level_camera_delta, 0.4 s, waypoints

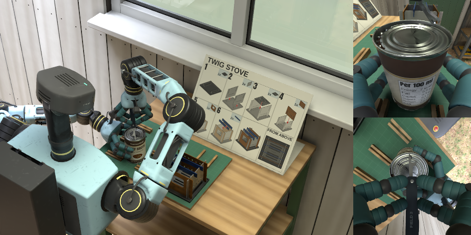R -125 1247 1413, -4 100 -7, -98 -5 -18, 9, tips 19 -12 109, 19 13 109, -19 14 110, -19 -14 110. L -121 1349 1409, 84 25 -48, -50 0 -87, 64, tips 19 40 131, 19 -40 131, -19 -42 132, -19 42 131. Base. Camera 1415, 1 65 76, 100 -2 0

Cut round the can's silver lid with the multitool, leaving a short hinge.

R503500496500500500501t500499499i500500500m500486490r500514490 L500501500500500500484t500488499i499519497m499519498r499481498 B500500500
